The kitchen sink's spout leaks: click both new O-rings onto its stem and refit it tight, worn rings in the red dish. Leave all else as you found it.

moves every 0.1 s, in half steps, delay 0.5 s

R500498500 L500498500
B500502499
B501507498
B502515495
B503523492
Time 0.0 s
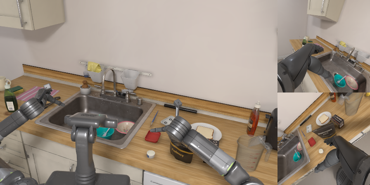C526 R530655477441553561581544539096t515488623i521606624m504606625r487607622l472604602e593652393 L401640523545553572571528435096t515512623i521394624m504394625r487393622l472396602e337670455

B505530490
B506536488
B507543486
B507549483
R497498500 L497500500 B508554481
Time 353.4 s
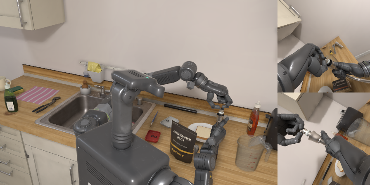C526 R588653499481474595598494518000t564597578i523543557m505543552r488541546l472538549e558719391 L593630487533594491411534530000t518464606i519444606m507455565r490458558l478459552e490625527

Li500501500
Li500501500
Lt501497499i500501500
hold
Lt500501500i499498500m500501503r500500502l501500502
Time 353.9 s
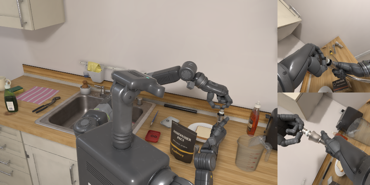C526 R588653499481474595598495518000t564597578i523543557m505543552r488541546l472538549e559718391 L593630487532594491411534530000t518463605i519444606m507455565r490458558l478459552e490625527

L500498497t500506502i499493501r500500504l501502503
Lt500508501i499491501m500501507r501503505l501502506
Lt500507501r500501506
Lm499500505r500501505l500500504
Lt500501500r500500502
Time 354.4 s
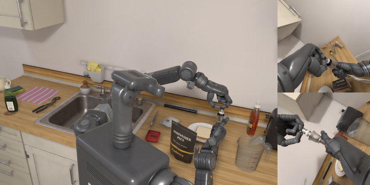C526 R588653499481474595598495518000t564597578i523543557m505543552r488541546l472538549e559718391 L593630487532594491411534530000t517462605i519445606m507455565r490458558l478459552e490625527

L497496497m500500502r500500501
L499496499
L500496497
hold
hold
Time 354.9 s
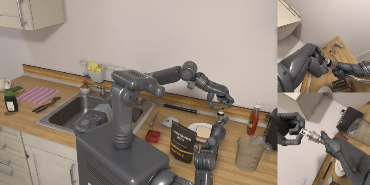C526 R588653499481474595598494518000t564597578i523543557m505543552r488541546l472538549e559718391 L593630487532594491411534530009t517470607i518436607m507457572r490460564l479461558e491625527

hold
L499494499
L499490499
L499488499
L499490499
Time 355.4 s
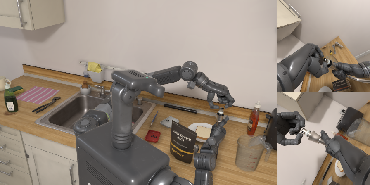C526 R588653499481474595598494518000t564597578i523543557m505543552r488541546l472538549e559718391 L593630487532594491411534530009t517470606i518436607m506457574r490460566l479461560e491625526

L500494497
L501496496
L501498496
L503498497
hold
hold
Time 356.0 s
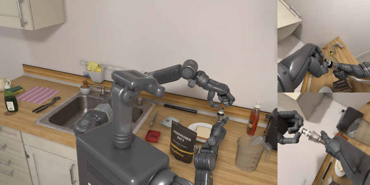C526 R588653499481474595598494518000t564597578i523543557m505543552r488541546l472538549e559718391 L594628487532594491411534530009t517470606i518436607m506457574r490460566l479461560e491624526

hold
L496500499
hold
L497502500
L499502499
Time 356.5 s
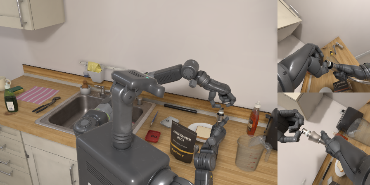C526 R588653499481474595598494518000t564597578i523543557m505543552r488541546l472538549e559718391 L595628486532594491411534530009t517470606i518436607m506457574r490460566l479461560e492624525

L499504499
hold
hold
hold
hold
L499500496
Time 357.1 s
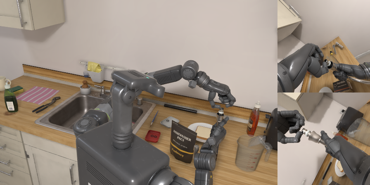C526 R588653499481474595598494518000t564597578i523543557m505543552r488541546l472538549e559718391 L594629486532594491411534530009t517470606i518436607m506457574r490460566l479461560e492624526

hold
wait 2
L500502497
hold
L500504497t501501501
L500504497
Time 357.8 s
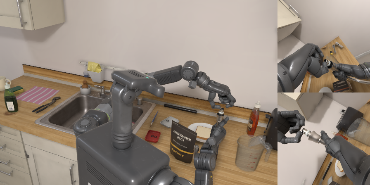C526 R588653499481474595598494518000t564597578i523543557m505543552r488541546l472538549e559718391 L594629486532594491411534530009t517470606i518436607m506457574r490460566l479461560e492624526

L500504497
L500506497
Lt501501502
hold
hold
L494496500t500504502i499498500
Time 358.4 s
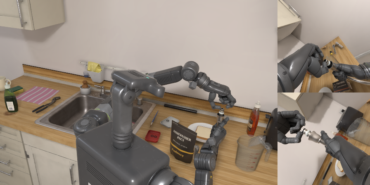C526 R588653499481473595598495518000t564597578i523543557m505543552r488541546l472538549e558719391 L595630486532594491411534530009t517470606i518436607m506457574r490460566l479461560e492625526

L490490501501500501500
L490490501504500510500t500505502
R499498499 L494494500508500520500t500503501
L497496497510500524500t500500499
L500500497510500527500t500498499
L499502499510500527500
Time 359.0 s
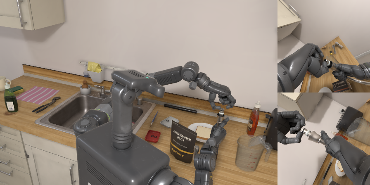C526 R588653498481473594598495518000t564597578i523543557m505543552r488541546l472538549e558719391 L595630486532594491411533530009t518470606i518435607m506457574r490460566l479461560e492625526

L499502499508500523500
L497500497506500511500
hold
hold
L497496500
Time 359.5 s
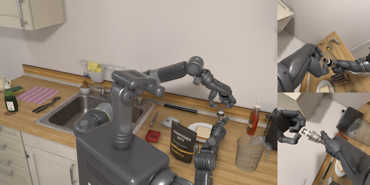C526 R588653499481474595598494518000t564597578i523543557m505543552r488541546l472538549e559718391 L593630487516599497406516531013t518473607i517434607m506457574r490460566l479461560e497619521

Lt500498499i500502500
L499498499501500501500m500500499r500500499l500500499
L499500499t500499500m499500500r499500500l500501500
L499502499500500503500t500499500i500501500r500500499
L499502499500500503500t500497499i501504499m500500497r500499498l500500498
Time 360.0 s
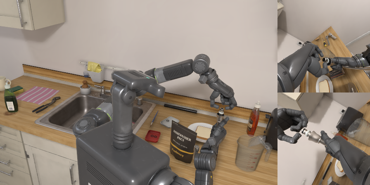C526 R588653498481474595598494518000t564597578i523543557m505543552r488541546l472538549e559718391 L593630486505600501405505532012t518472607i517434607m506457574r490460566l479461560e501616517

Lt499500500i500501500m501500500r501500500l501500500
L499498499501500501500t500501500m500500501r500500501
Lt500501501l500500501
Li500499500
hold
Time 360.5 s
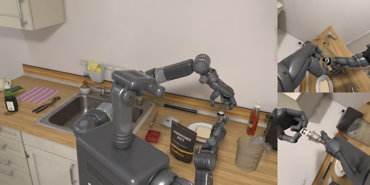C526 R588653498481474595598494518000t564597578i523543557m505543552r488541546l472538549e559718391 L593631487505600501405504532010t518471606i518435608m506457574r490460566l479461560e501615516

hold
hold
hold
hold
hold
L494498500
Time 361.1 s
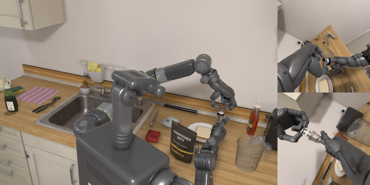C526 R588653499481474595598494518000t564597578i523543557m505543552r488541546l472538549e559718391 L593631487503600501405502532009t518470607i518436607m506457574r490460566l478461560e502615516

L494500500
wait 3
Lt500495500i500505500
hold
Li500505500
Lt500501500i500501500
Lt500500498i500503498m500500499r500500499l501500499
Li501503498m500500497r500500497l501500497
Lt501498499i501504499
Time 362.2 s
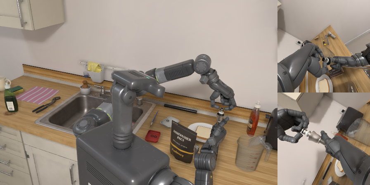C526 R588653499481474595598494518000t564597578i523543557m505543552r488541546l472538549e559718391 L593631487503600501405502532007t518469607i518437608m506457574r490460566l478461560e501615516

Lm500500497r500500497l501500497
Li500503499m500500497r500500497
Lt500497499m500500497l500499498
Lm500500497r500499498
Lm500499498l500499499
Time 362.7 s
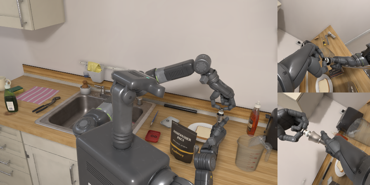C526 R588653499481474595598494518000t564596578i523543557m505543552r488541546l472538549e559718391 L593631487503600501405502532004t517467606i518440608m506457573r490460564l479461558e501615516

hold
hold
hold
L497496500
hold
L497494497
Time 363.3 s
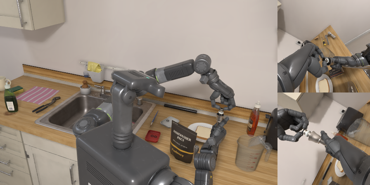C526 R588653499481474595598494518000t564596578i523543557m505543552r488541546l472538549e559719391 L593631487503600501405502532004t518467606i518440608m506456567r490459560l479460554e501615516

Lt500499499r500499499l500500499
Lr500499500
Lm500500501l500500501
hold
hold
L497498500500506500500
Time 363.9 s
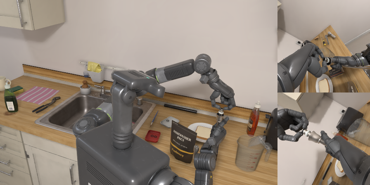C526 R588653498481474595598494518000t564596578i523543557m505543552r488541546l472538549e559719391 L593631487503600502405502532004t518467606i518440608m506456567r490459560l479460554e502615516

L499500499500512500500
L497502497500516500500
L497502497500514500500
L497502497500502500500
L497502497500490500500e491492503
L496502499500482500500
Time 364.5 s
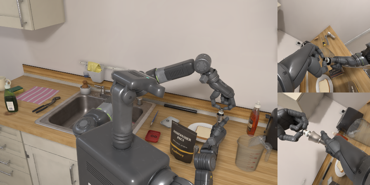C526 R588653498481474595598494518000t564596578i523543557m505543552r488541546l472538549e559718391 L593631487503600501406502534004t518467606i518440608m506456567r490458560l478460555e502615516

L496502499500480500500
hold
L497502500500500500500r500501500
hold
Ll501500499
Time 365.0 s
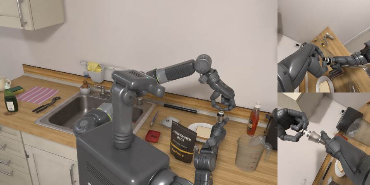C526 R588653498481474595598494518000t564596578i523543557m505543552r488541546l472538549e558719391 L593632486503600501407502538004t517467606i518440608m506456567r490458560l478460555e502616516

hold
hold
L496502496500510500500
L496504496500520500500
L497504494500526500500
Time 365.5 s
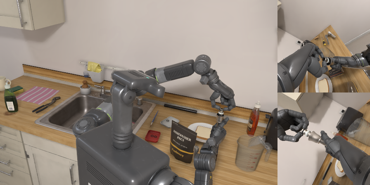C526 R588653499481473595598494518000t564596578i523543557m505543552r488541546l472538549e558719391 L593632487503600501405502531004t517467606i518440607m506456567r490459560l478460555e501615516

L499504496501522501500
L496504496501506501500
L494504494500488500500
L494504494500474500500
L494504497500468500500
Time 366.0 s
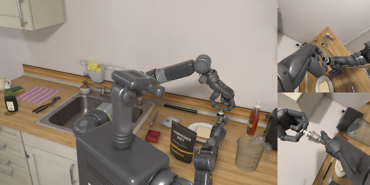C526 R588653498481473595598494518000t564596578i523543557m505543552r488541546l472538549e558719391 L593632486503600501407503537004t517467606i518440607m506456567r490459560l479460554e502616516

L496504499500470500500
L497504497500476500500
L497502497500494500500e494490500
L497504497500508500500
L497502497503516500500
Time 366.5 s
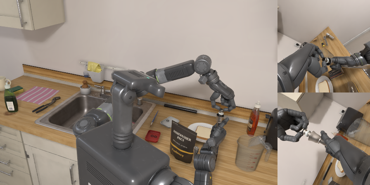C526 R588653498482473594598494517000t564596578i523543557m505542551r488541546l472538549e557719391 L593632486503600501406502534004t517467606i518440607m506456567r490459560l479460554e502616516

L497504497501516501500
L497504497
L497504497500504500500
hold
hold
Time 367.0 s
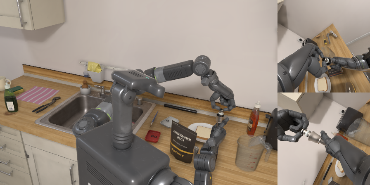C526 R588653498482473594598494517000t564596578i523543557m505542551r488541546l472538549e557719391 L593632486503600501403503526004t517467606i518440607m506456567r490459560l479460554e500614517

L496500499
L497498500
hold
L497498500
L497498500
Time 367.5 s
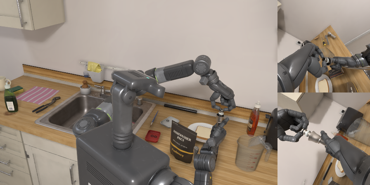C526 R588653498482473594598494517000t564596578i523543557m505542551r488541546l472538549e557719391 L593632486503600501405503531004t517467606i518440607m506456567r490459560l479460554e501615516

L499498499
hold
hold
Lt501499500i500502499
Li500501500
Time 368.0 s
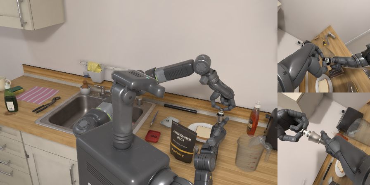C526 R588653498481473595598494517000t564596578i523543557m505543551r488541546l472538549e558719391 L593631486503600501405502532004t517467606i518440608m506456567r490459560l479460554e501614516

Lt500501500i500499500
Lt500502500i500498500
Lt500502500
hold
Li500499500m500500502r500500502l500500502
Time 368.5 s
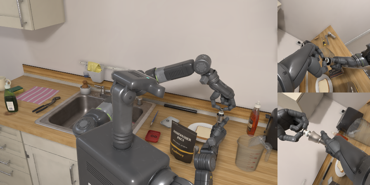C526 R588653498481473595598494518000t564596578i523543557m505543551r488541546l472538549e558719391 L593631486503600501405502532004t517467606i518440608m506456567r490459560l479460554e501614516

Lm500500504r500500503l500501504
Lm500500505r500499503l500501504
Lm500500504r500500502
L496498499r500500502l500500502
hold
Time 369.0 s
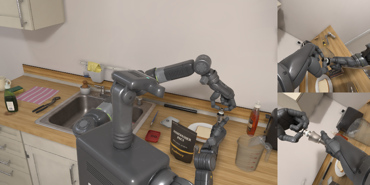C526 R588653499481474595598494518000t564596578i523543557m505543552r488541546l472538549e559719391 L593632486503600502405502532007t517469606i518438608m506456568r490459560l479460554e501614516

Lm500500501r500500502
Lr500501501
hold
Lt500497500i500503500r500501501
L499496499t500495500i500505500
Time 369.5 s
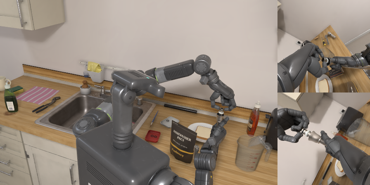C526 R588653499481474595598494518000t564596578i523543557m505543552r488541546l472538549e559718391 L593632486503600502405502532007t517469606i518437608m506456573r490459564l479461559e501614516

hold
Lt500500499i500501499
Lt501499499i501502498m500500498r500499498l500500498
Lm500500497r500500497
Lt500497499i500503499m500500497l501500497
L497498500m500500497r500500497
Lm500500497r500500497l501499498
Lm500500497l500499498
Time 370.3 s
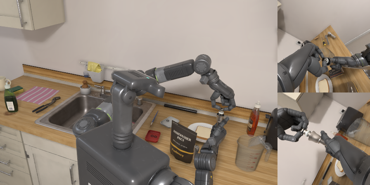C526 R588653498481474595598494518000t564596578i523543557m505543552r488541546l472538549e559719391 L593631486503600501405502532004t517467607i518440608m506456574r491460566l479461560e501614516

Lm500500497r499499498
hold
hold
Lr500499499l500500499
hold
